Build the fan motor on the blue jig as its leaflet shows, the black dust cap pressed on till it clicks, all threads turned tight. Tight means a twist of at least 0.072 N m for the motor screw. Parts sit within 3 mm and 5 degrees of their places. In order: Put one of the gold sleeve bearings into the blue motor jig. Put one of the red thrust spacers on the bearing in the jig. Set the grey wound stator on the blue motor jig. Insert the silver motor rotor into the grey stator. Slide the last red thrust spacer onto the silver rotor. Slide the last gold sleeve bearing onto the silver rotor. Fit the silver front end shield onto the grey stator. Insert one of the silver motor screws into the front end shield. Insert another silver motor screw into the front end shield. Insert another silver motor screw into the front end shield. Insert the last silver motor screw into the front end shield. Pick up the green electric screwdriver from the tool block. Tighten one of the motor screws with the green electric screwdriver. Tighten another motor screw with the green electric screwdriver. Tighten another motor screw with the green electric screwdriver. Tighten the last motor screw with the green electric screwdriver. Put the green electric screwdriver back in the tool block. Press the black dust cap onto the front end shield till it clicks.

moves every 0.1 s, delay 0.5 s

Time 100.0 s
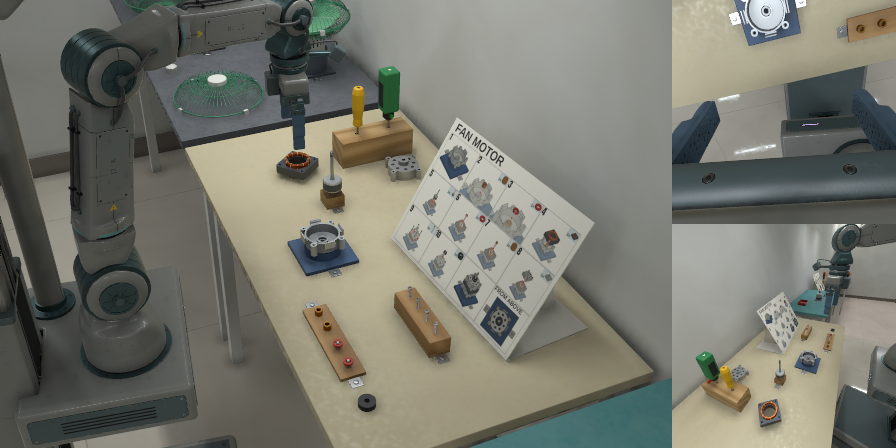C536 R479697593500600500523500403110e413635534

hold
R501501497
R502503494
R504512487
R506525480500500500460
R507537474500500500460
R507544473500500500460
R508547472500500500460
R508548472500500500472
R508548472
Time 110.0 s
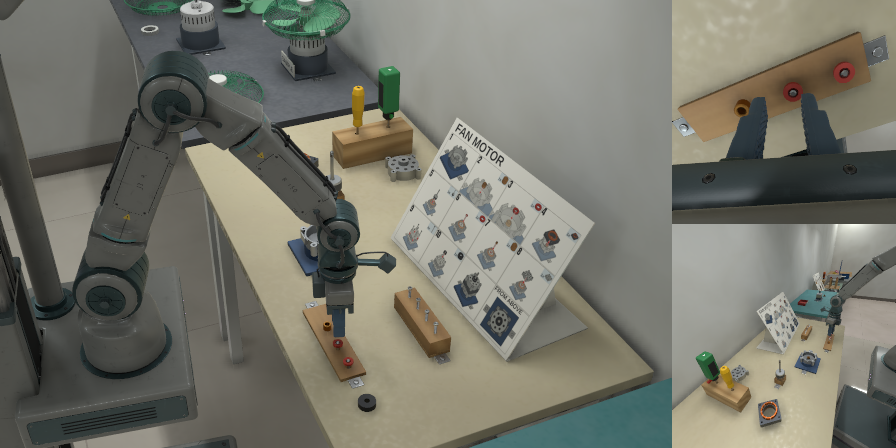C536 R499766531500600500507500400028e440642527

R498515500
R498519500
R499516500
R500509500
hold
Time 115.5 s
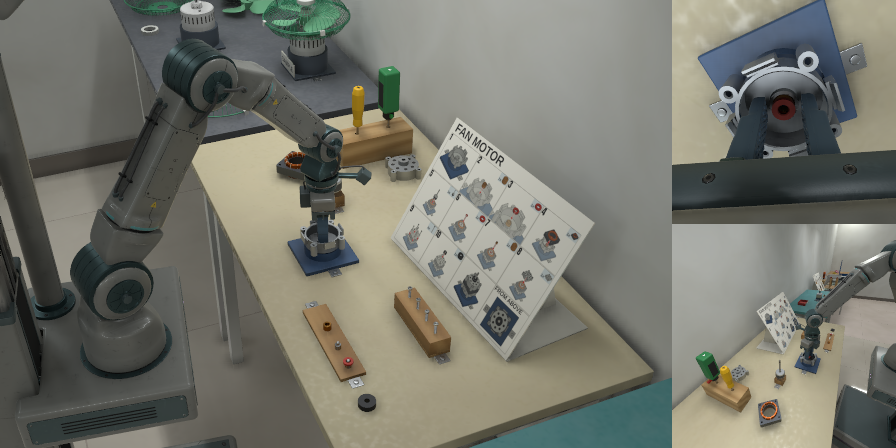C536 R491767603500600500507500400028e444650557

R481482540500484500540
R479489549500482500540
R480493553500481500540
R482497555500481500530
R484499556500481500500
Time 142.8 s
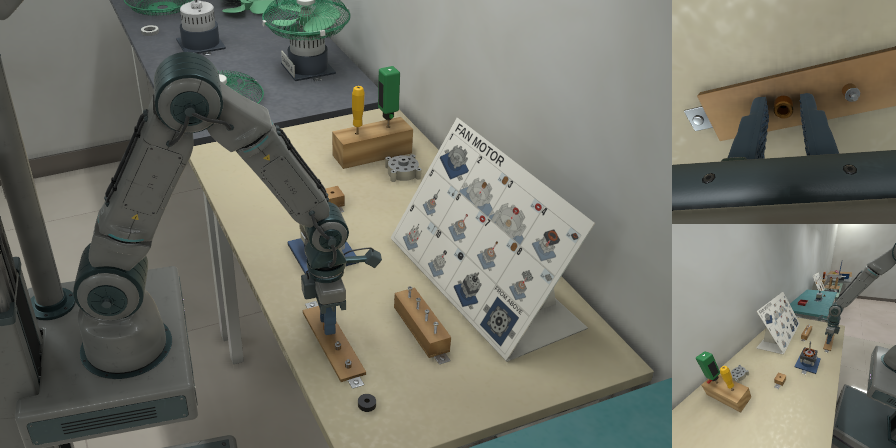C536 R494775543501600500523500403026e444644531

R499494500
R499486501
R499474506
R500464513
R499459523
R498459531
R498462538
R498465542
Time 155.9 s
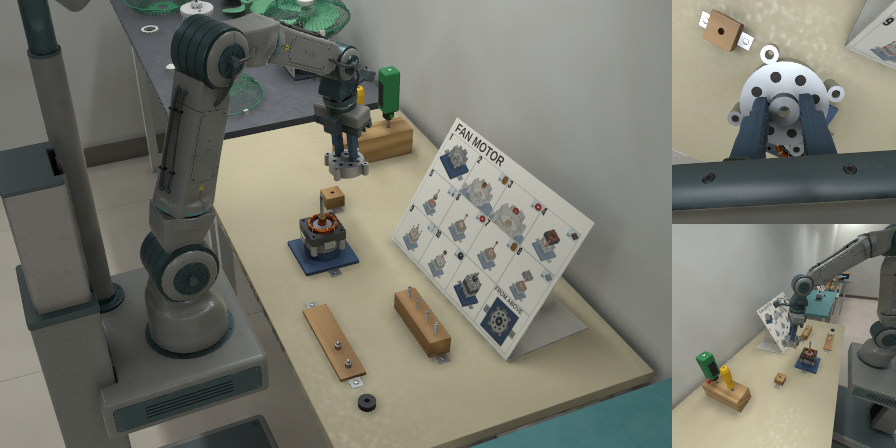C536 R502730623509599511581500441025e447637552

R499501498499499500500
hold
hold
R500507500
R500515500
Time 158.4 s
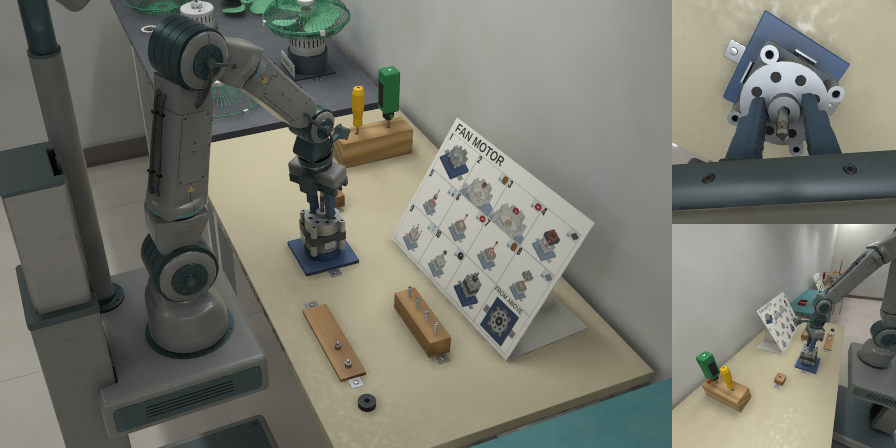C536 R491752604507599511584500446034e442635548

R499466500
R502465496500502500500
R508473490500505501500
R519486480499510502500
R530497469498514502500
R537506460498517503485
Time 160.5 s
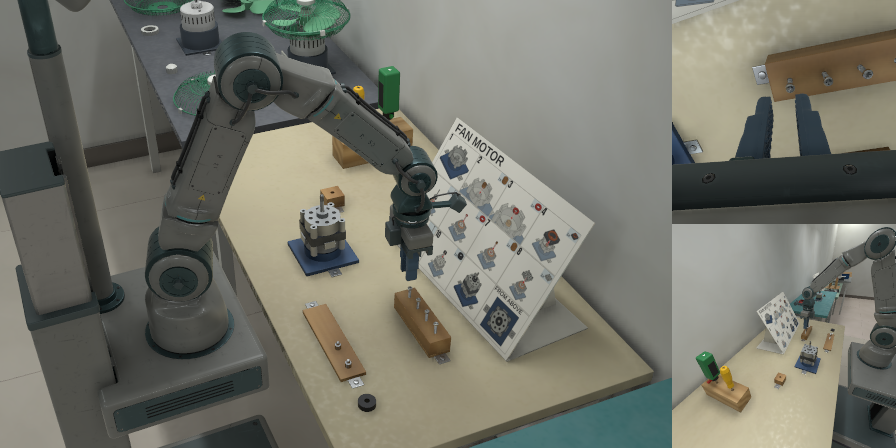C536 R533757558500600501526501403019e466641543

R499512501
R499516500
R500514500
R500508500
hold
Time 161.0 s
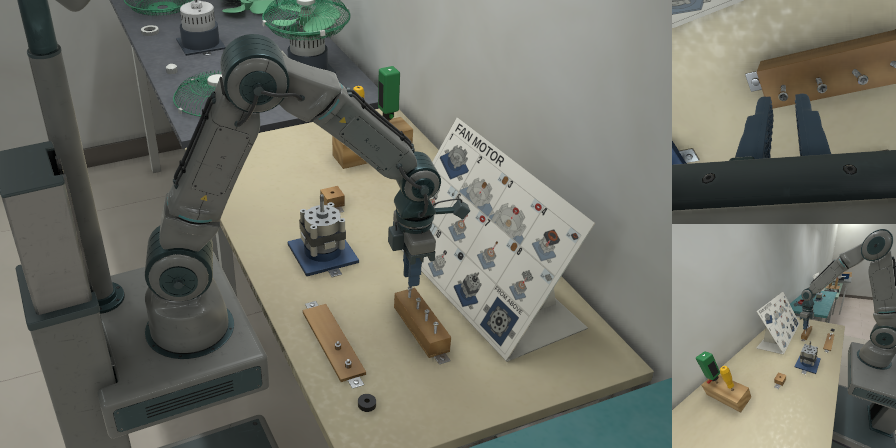C536 R534758557500600500524500403019e468642543

hold
R500500500500500500482
hold
hold
hold
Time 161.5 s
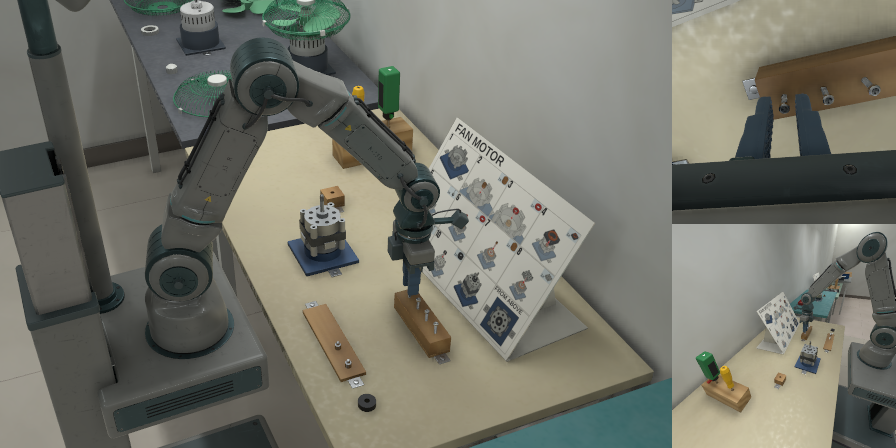C536 R534764557500600500524500403019e471644544

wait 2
R500494500
R500485500
R499471500
R497461501
R489455505
R479455510
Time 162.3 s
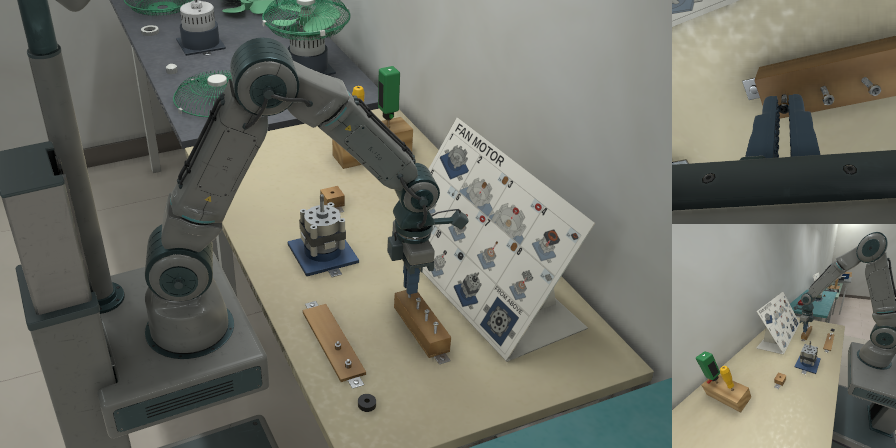C536 R534764557500600500524500403008e471644544

R467461516
R460470522
R456479528
R455485531
R456490535
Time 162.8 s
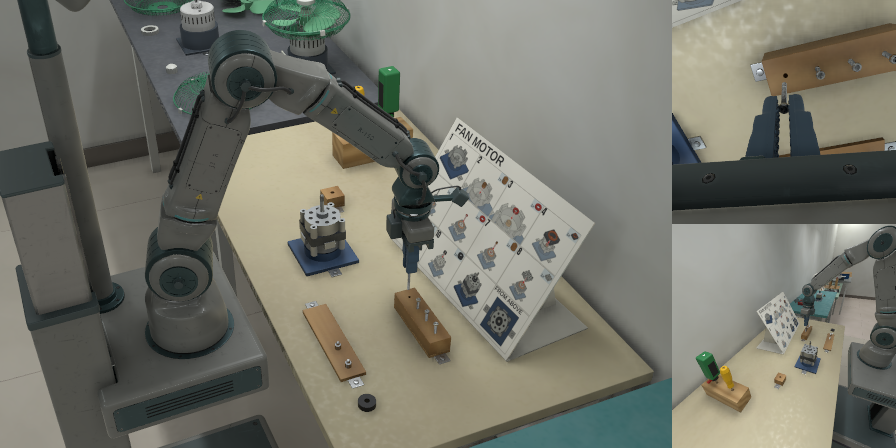C536 R532749558501600500524500403008e461639543

R457493537
R460495540
R461497542
R464500544
R466503545
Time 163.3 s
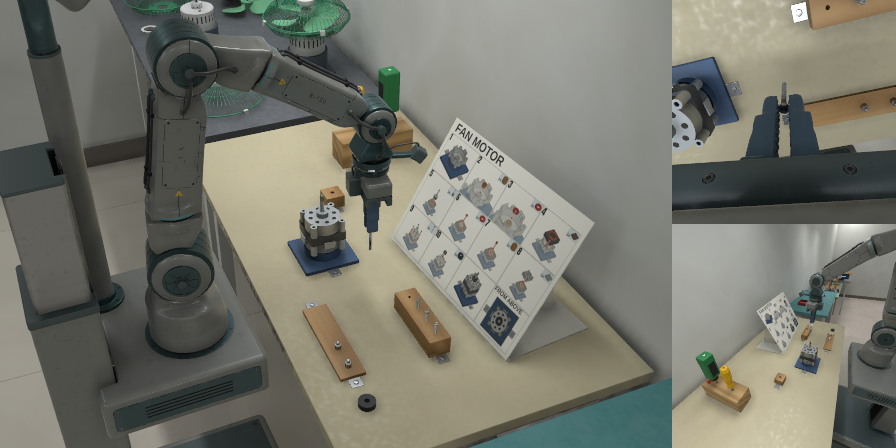C536 R513735570501600500524499403008e439634541

R471506544
R476508541
R485509530
R492509518
R497506507
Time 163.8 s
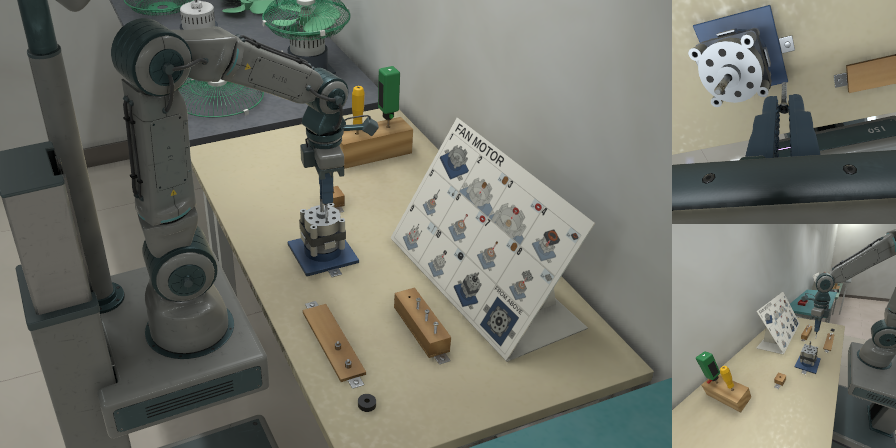C536 R492732590501600500524499403008e430634541

hold
hold
hold
hold
R501504500
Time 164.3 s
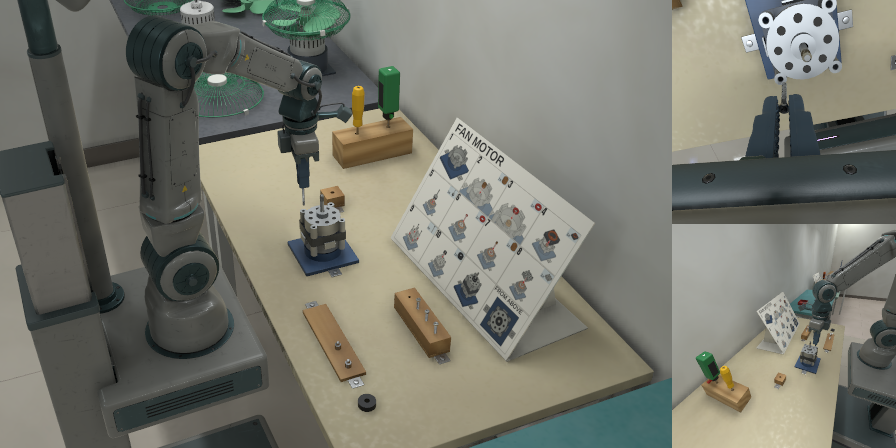C536 R481736607500600500524500403008e435634545

R501508499
R500511499
R500510499
R500512500
R500514500
R499515500
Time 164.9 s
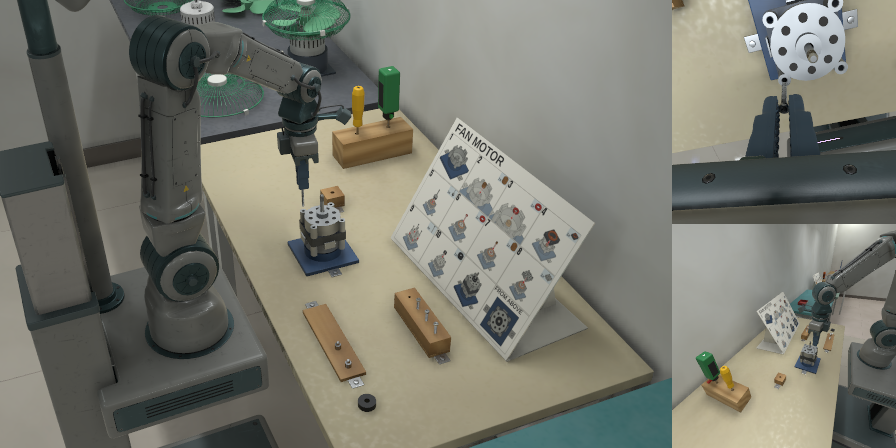C536 R481738608500600500524500403008e436634546

R499514500
R500515500
R500516500
R500513500
R500509500
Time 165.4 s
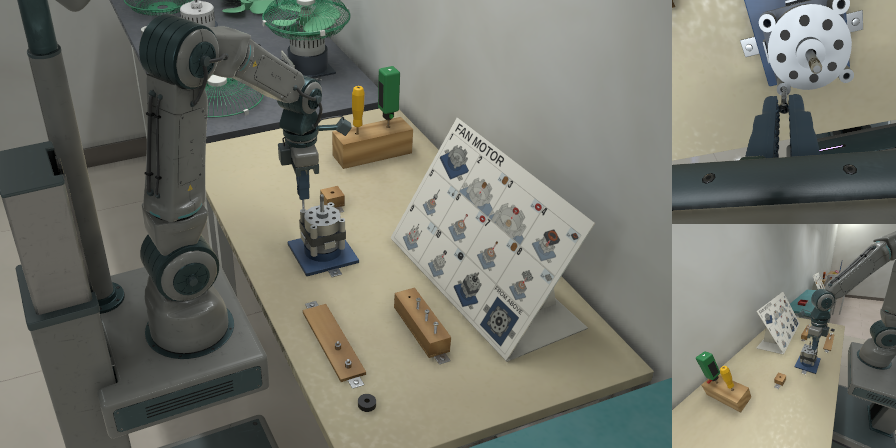C536 R481744608500600500524500403008e439635548

R500505500
hold
hold
R501501499500500500510
R501501499500500500507
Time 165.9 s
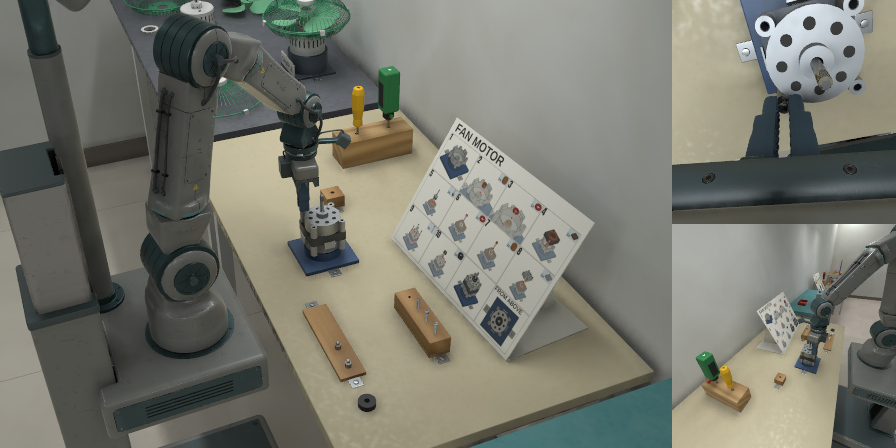C536 R481751608500600500524500403008e443636550

hold
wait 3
R500496500
R499490500
R500486495
R502485486500501500500
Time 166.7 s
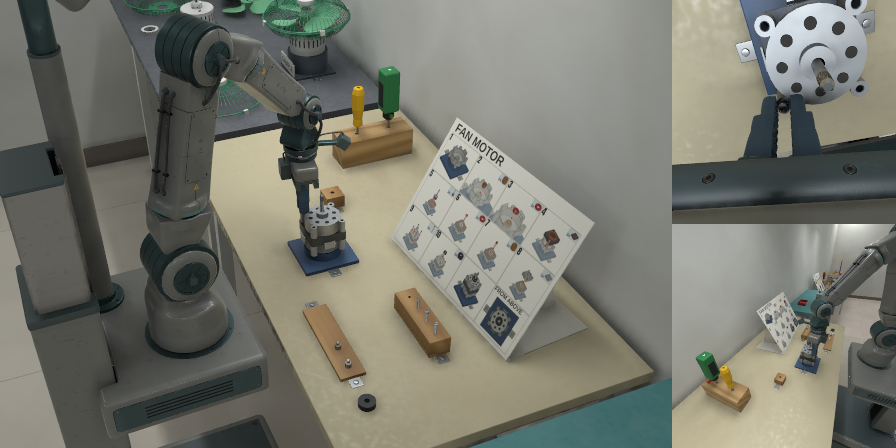C536 R481752608500600500524500403015e444636551

R507487473500502500503
R513492461500503500500
R520498453500503500500
R526503451500503500500
R530505453500503500500
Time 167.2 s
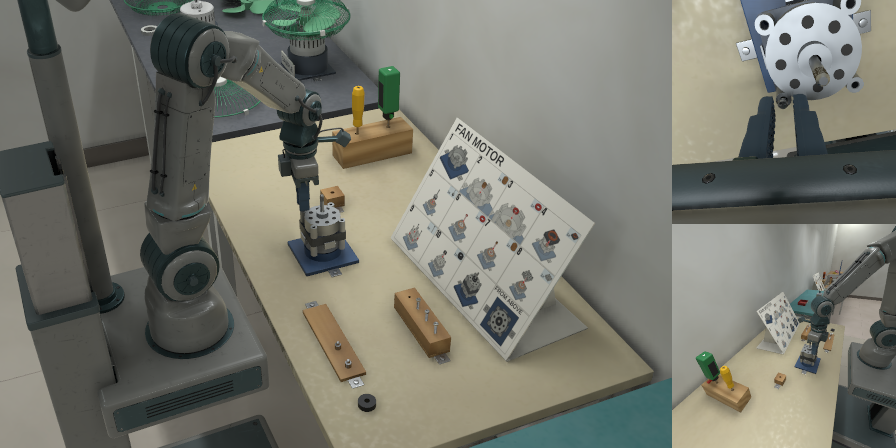C536 R481749607500600500524500403015e442635549

R534507456500503500500
R537508458499503500500
R540509461499504500500
R542509463
R543510465500503500500
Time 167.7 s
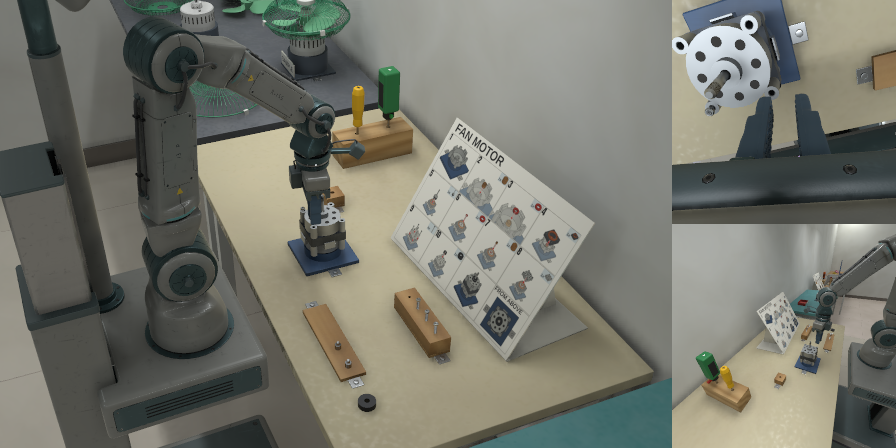C536 R489746588500600501520501402018e434634543

R545509467500504499500
R546509469499504499500
R546509472499503500500
R544509475500503500500
R536509480e530512493
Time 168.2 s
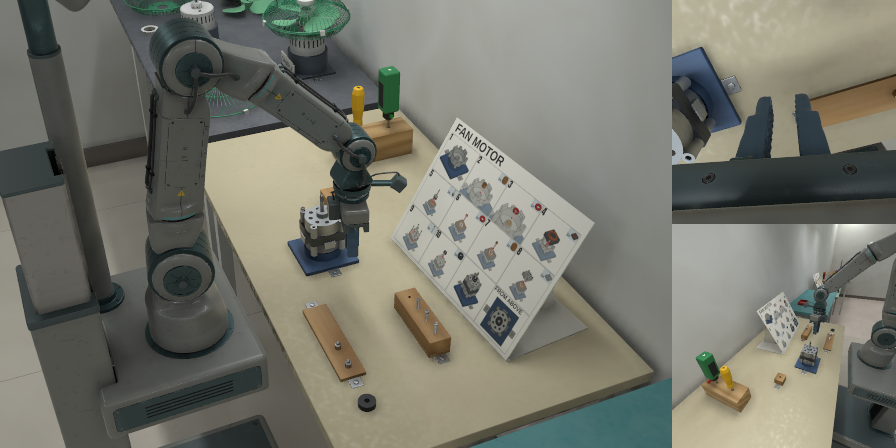C536 R508750567500600500514501401018e444635542

R523508488500502499500e521509494
R512506495
R505503499
hold
hold
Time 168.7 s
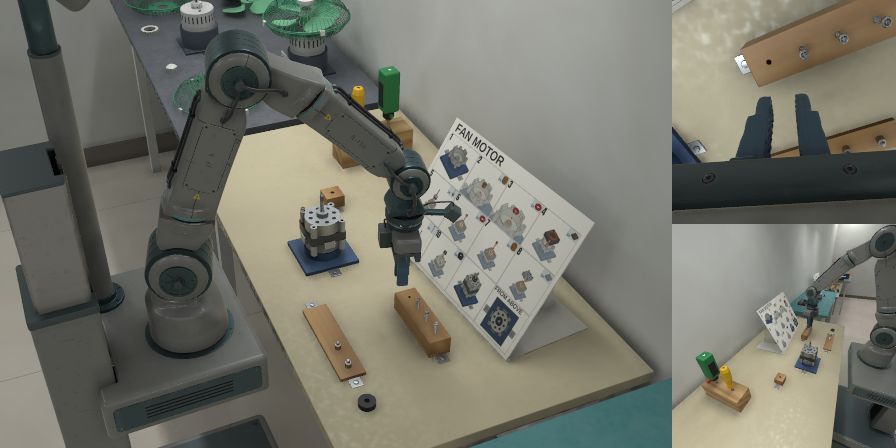C536 R531755552499600500508500400018e463640542

hold
hold
R499507500
R499514500
R500517500
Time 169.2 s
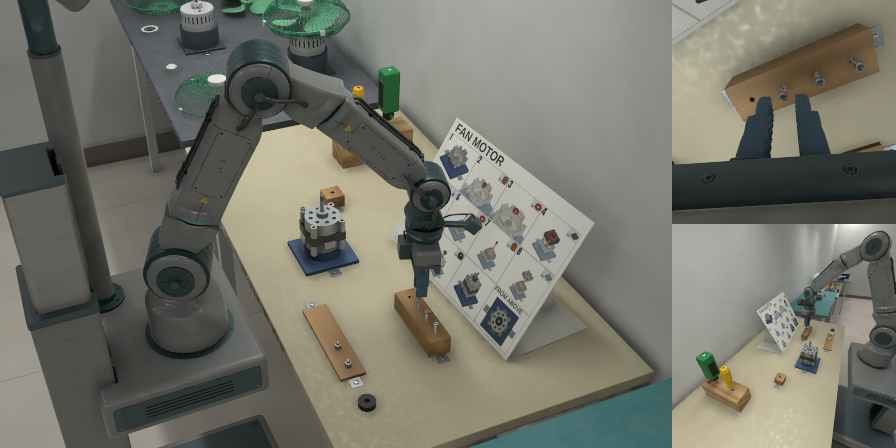C536 R538758549500600500507500400018e469643540

R500514500
R499509500
hold
R500500500
R500499500500500500482
hold
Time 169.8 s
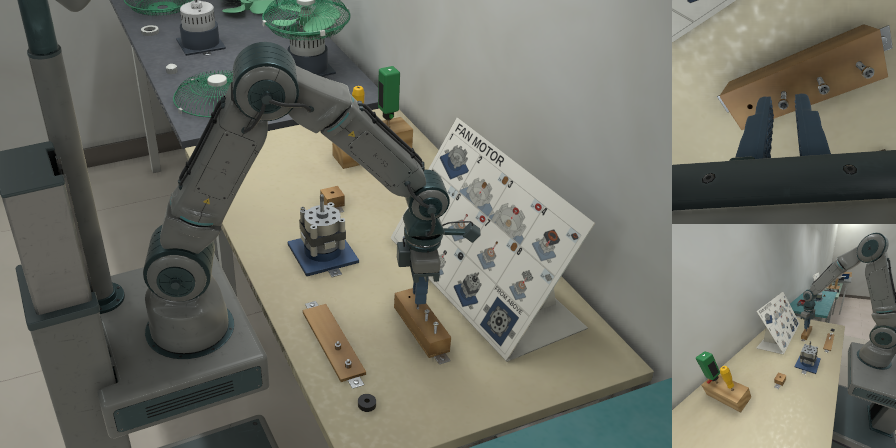C536 R537763549500600500507500400018e472644540

hold
hold
hold
hold
R500494500
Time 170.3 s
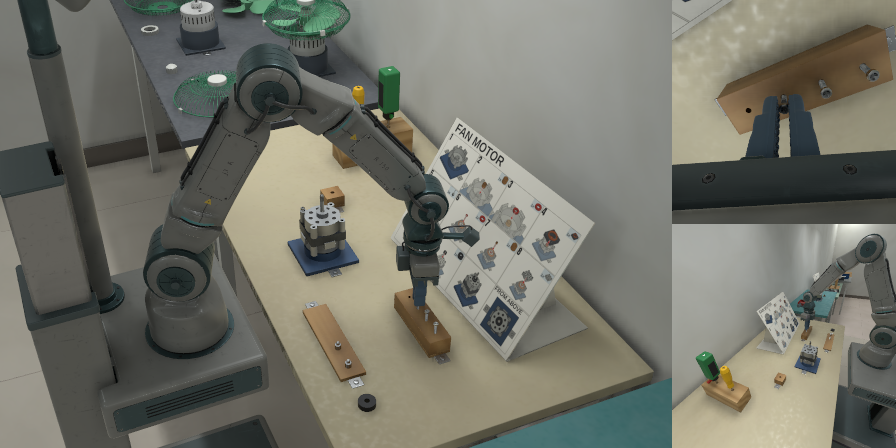C536 R537764549500600500507500400008e473645540

R500486500
R500474500
R499466502
R493462510
R486463520
R478469530
R473475538
R470481542
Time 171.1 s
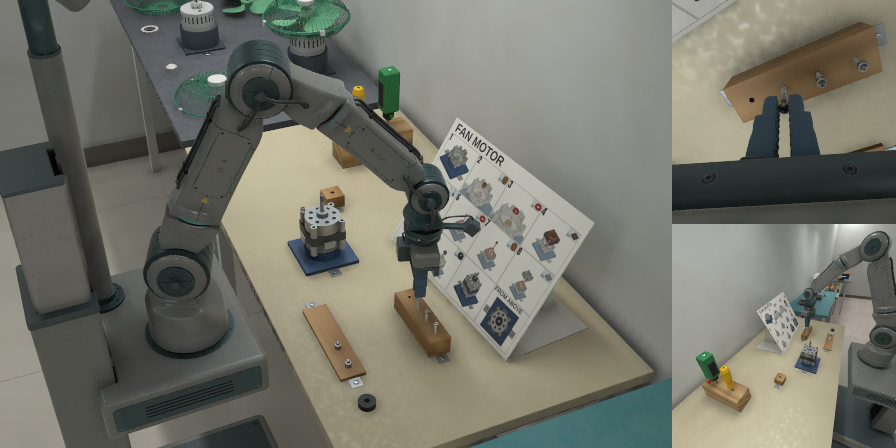C536 R537757549500600500507500400008e470643540

R469484544
R468487544
R469489545
R468492545
R468495544
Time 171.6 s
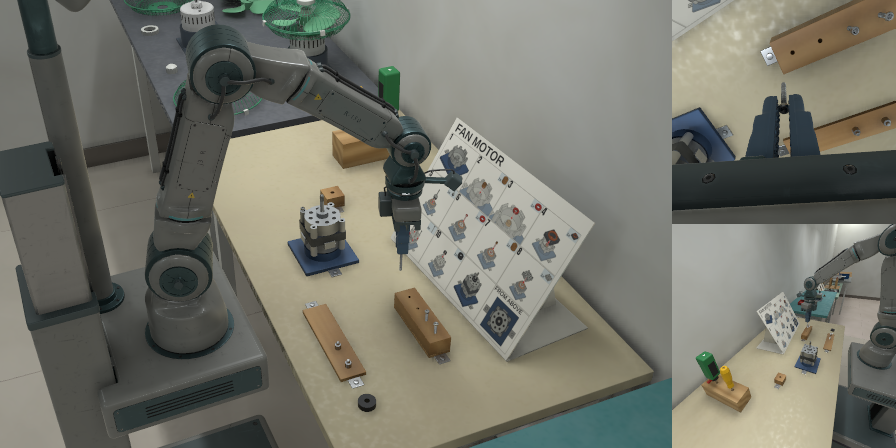C536 R528741562500600500506500400008e455638542

R470499542
R474502538
R481505527
R488506516
R495505507
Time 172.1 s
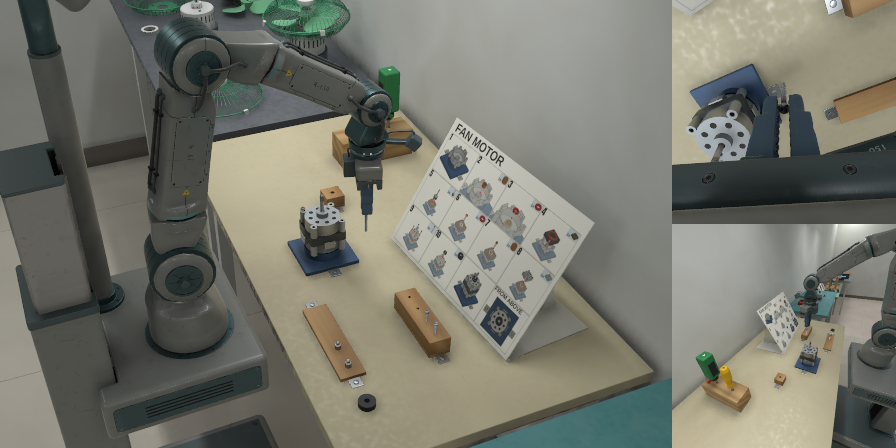C536 R511735585500600500507500400008e444635544

hold
hold
hold
hold
R501504499
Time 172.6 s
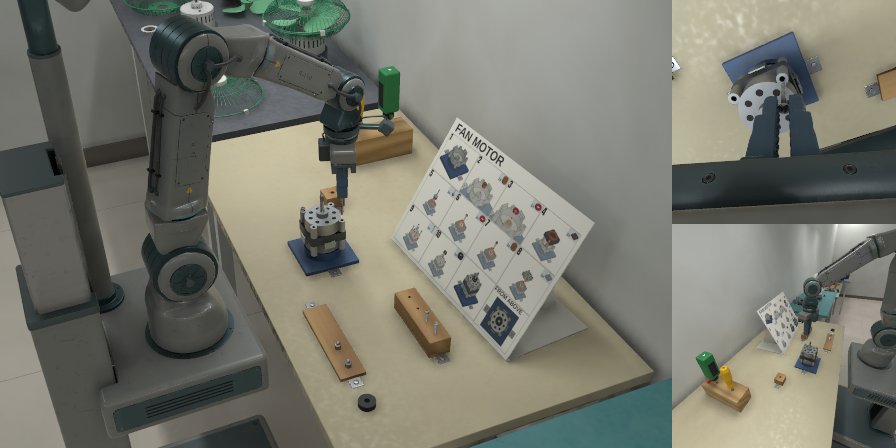C536 R501737599500600500506500400008e443635547

R501508499499500500500
R501510499
R500510500
R500512500
R500514500
R500515500
R500514500500500499500
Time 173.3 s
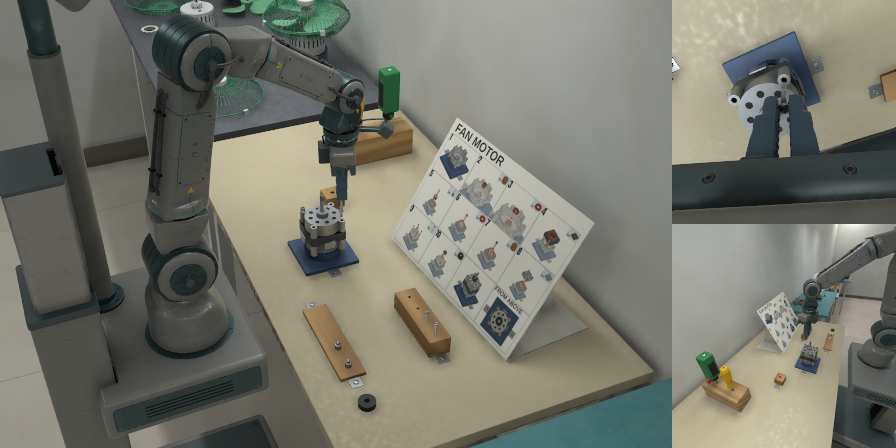C536 R501739599500600500506500400008e444636548

R500515500
R500516500
R500513500
R500509500
R500505500
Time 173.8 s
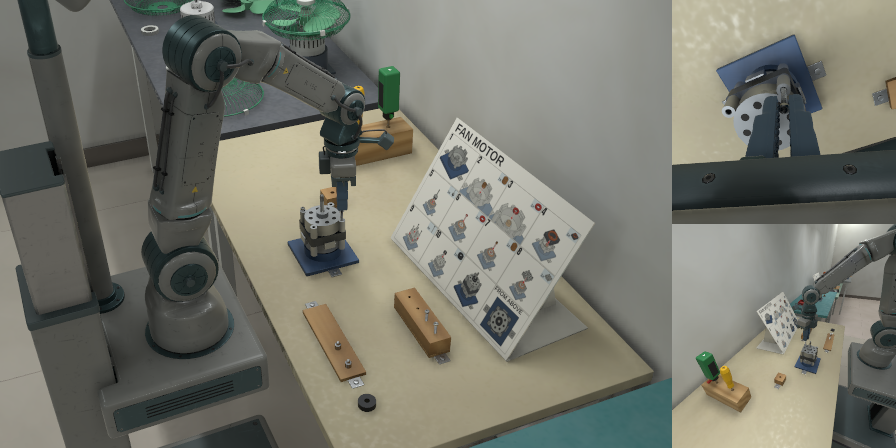C536 R501745599500600500506500400008e448636549

hold
hold
R500501499499500500510
R500501499499500500507
R500500500
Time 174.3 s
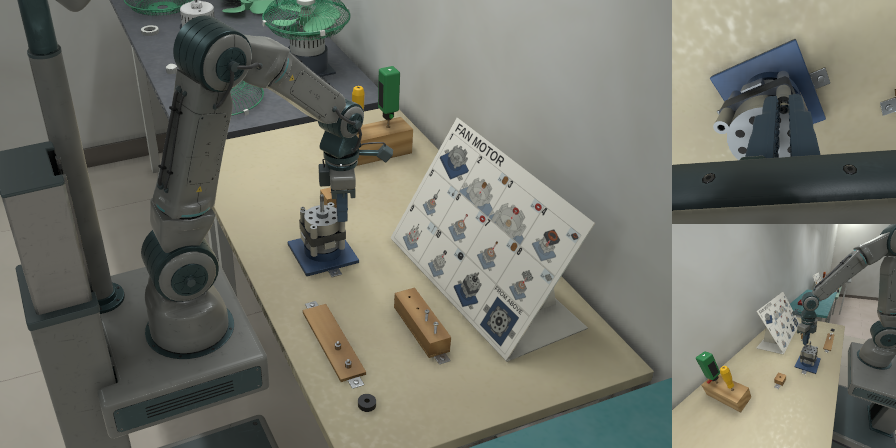C536 R501752599501600500506500400009e451638551

hold
R500496500
R500491500
R502486496
R507483489
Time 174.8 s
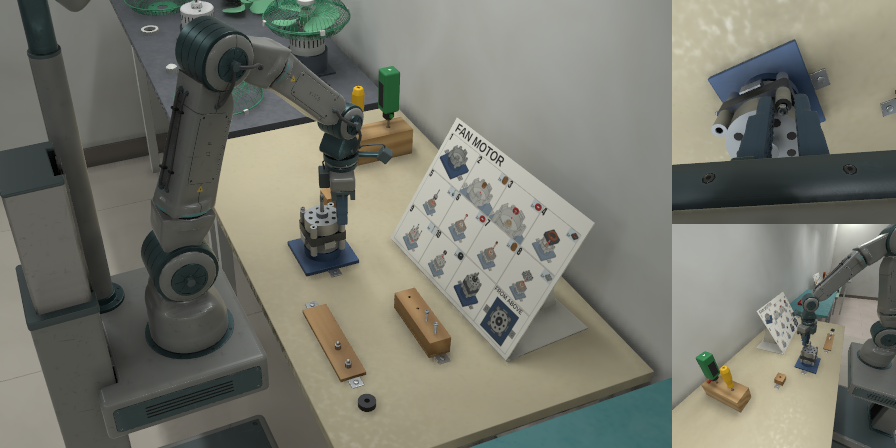C536 R501753599501600499507499400015e452638552

R515486477501500501503
R523491466
R528497458
R530500455
R531503454
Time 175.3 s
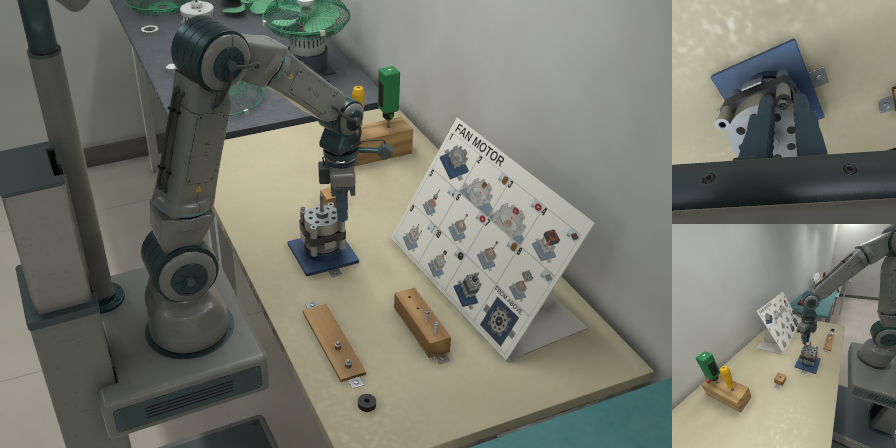C536 R501749599501600499507499400015e450637551

R531506454
R530508454
R530509455
R530510455
R530512455
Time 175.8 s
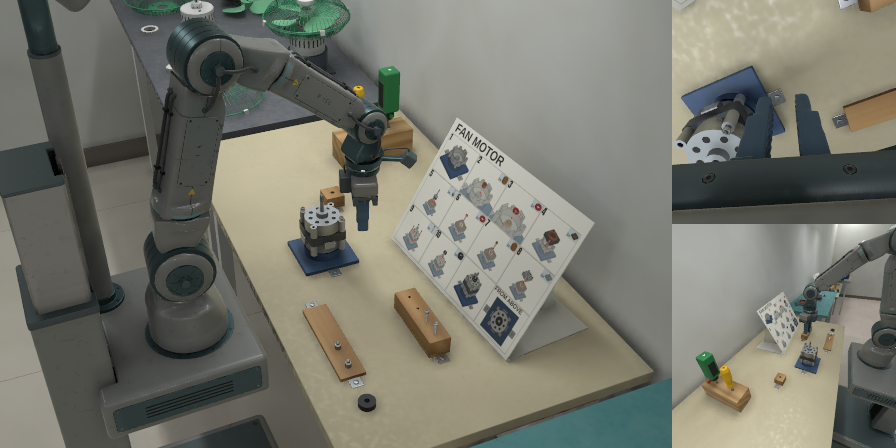C536 R513745582500600500507500400018e449636546

R529514457
R527515461e526510486
R521515469
R513513480
R506509491
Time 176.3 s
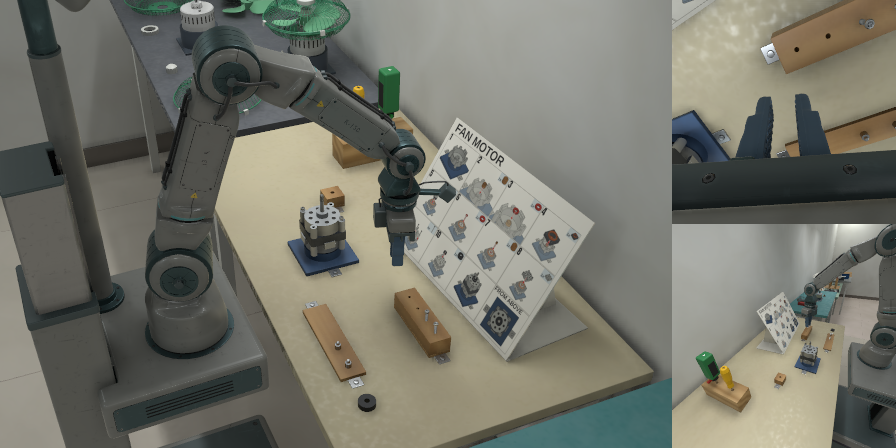C536 R528749559500600500507500400018e459639542

R502504497
hold
hold
hold
R500507501
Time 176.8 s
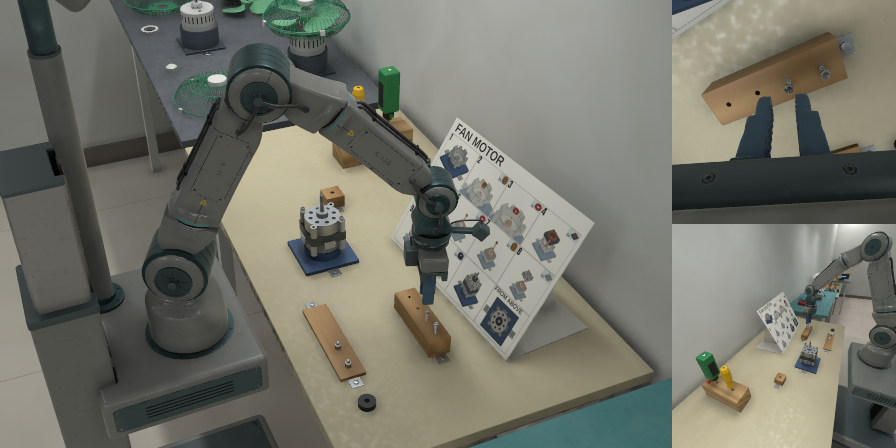C536 R540757541500600500507500400018e471643537

R500514501
R500517501
R500514500
R500508500
R500504500
R500500500
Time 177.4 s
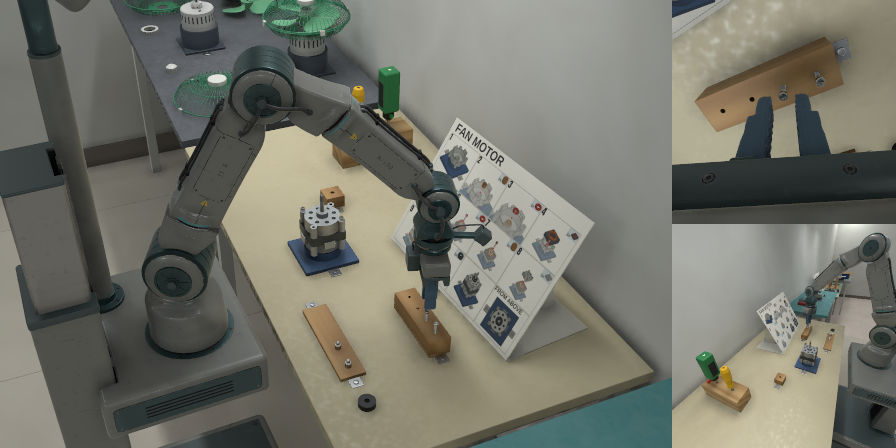C536 R541758540500600500507500400018e472644537

hold
R500499500501500500482
R500500500
hold
hold
